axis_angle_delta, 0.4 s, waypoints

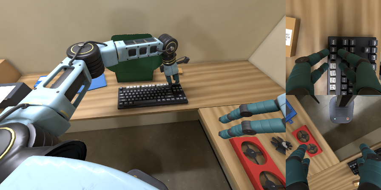R 285 -152 1255, 0 0 -100, 0 100 0, 112, tips 19 -66 131, 19 66 131, -19 66 131, -19 -66 131. L 600 71 1054, 16 -25 -95, -86 -52 0, 17, tips 19 17 131, 19 -17 131, -19 -18 132, -19 20 132. Base. Camera 124 32 1475, 58 27 -77, 42 -91 0

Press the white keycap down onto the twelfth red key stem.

right position: -0.2 0.0 0.1; rotation: -0.07 -0.99 0.11 0.1; thumb: 0.0 0.0 0.0; index: 0.0 0.0 0.0; middle: 0.0 0.0 0.0; ring: 0.0 0.0 0.0
left position: -2.8 -1.7 8.1; rotation: -0.88 -0.46 -0.11 0.4; gripper: 5.9; thumb: 0.0 2.1 0.0; index: 0.0 -2.2 0.0; middle: 0.0 -2.1 0.0; ring: 0.0 1.8 -0.1
base: 0.0 0.0 0.0
